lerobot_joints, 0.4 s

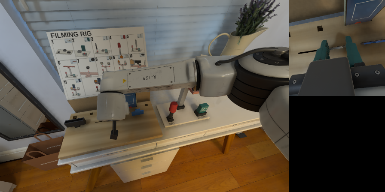R joints 6 92 -105 92 -125 65 -99, 841 344 837, 56 17 -81, 29 -96 -1, 38. Torso joints 331. Base. Head 4 44. Camera 524 201 1256, 71 5 -70, 7 -100 0
{"j1.pos": 6.2, "j2.pos": 92.3, "j3.pos": -104.6, "j4.pos": 91.9, "j5.pos": -125.2, "j6.pos": 65.3, "j7.pos": -98.5, "grip.pos": 40, "t1.pos": 331.2, "forward.pos": 0.0, "left.pos": 0.0, "turn_left.pos": 0.0, "pan.pos": 3.8, "tilt.pos": 44.2}

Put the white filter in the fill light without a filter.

{"j1.pos": 6.2, "j2.pos": 92.3, "j3.pos": -104.5, "j4.pos": 91.9, "j5.pos": -125.1, "j6.pos": 65.3, "j7.pos": -98.6, "grip.pos": 0, "t1.pos": 331.1, "forward.pos": -0.1, "left.pos": 0.0, "turn_left.pos": 0.0, "pan.pos": 3.9, "tilt.pos": 44.3}
